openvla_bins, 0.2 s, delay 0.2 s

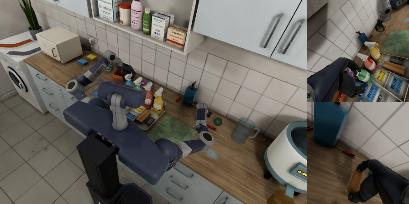R 384 125 1535, -7 71 70, 69 -48 55, 75, tips 15 3 125, 23 93 126, 6 93 125, -10 42 56, -22 41 51. L -183 -170 1424, -6 71 70, -91 25 -33, 38, tips 15 -20 125, 24 -73 126, 7 -73 125, -10 -40 66, -21 -39 59. Base. Camera 1197, 7 -71 -70

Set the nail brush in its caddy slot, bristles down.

117 122 121 128 127 127 160 128 128 128 128 128 128 128 128 128 128 128 128 128 128 128 128 128 128 128 128 128 102 128 128 128 128 128 128 128 128 128 128 128 128 128 128 128 128 128 128
